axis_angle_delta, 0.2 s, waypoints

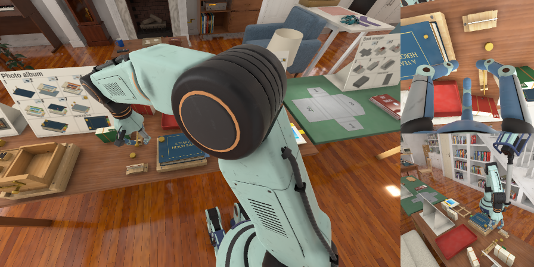R 388 384 954, -1 0 -100, 62 78 0, 40, tips 0 -28 146, 24 14 146, -25 14 147. Base. Head -10 55. Camera 49 197 1421, 57 -10 -82, -17 -98 0

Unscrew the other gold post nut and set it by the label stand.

position: 0.2 -1.3 0.0; rotation: -0.02 0.00 -1.00 27.5; thumb: 0.0 0.0 0.0; index: 0.0 0.0 0.0; middle: 0.0 0.0 0.0
base: 0.0 0.0 0.0
